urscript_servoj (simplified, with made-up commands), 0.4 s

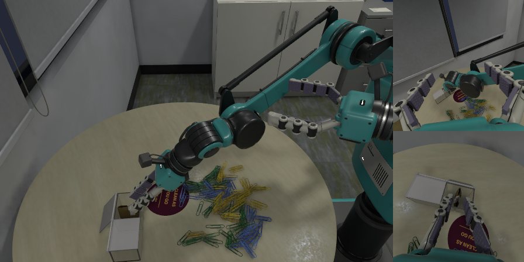R joints -29 70 113 -20 51 30, 847 193 73, 67 7 -74, 10 -100 0, 28. L joints 27 -5 132 84 57 92, 533 196 380, 86 -50 -8, -50 -87 -1, 116. Torso joints 74. Camera 692 663 703, 0 -76 -65, -100 1 -1
right: servoj([-0.5016, 1.2168, 1.9756, -0.3456, 0.8929, 0.5258])
right: rq_move(193)
left: servoj([0.4753, -0.0793, 2.3071, 1.4739, 1.0016, 1.6107])
left: rq_move(0)
set_torso([0.074])

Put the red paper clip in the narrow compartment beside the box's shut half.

right: servoj([-0.4633, 1.0183, 1.9605, -0.2154, 1.0261, -0.0070])
right: rq_move(200)
left: servoj([0.4747, -0.0782, 2.3070, 1.4721, 1.0005, 1.6120])
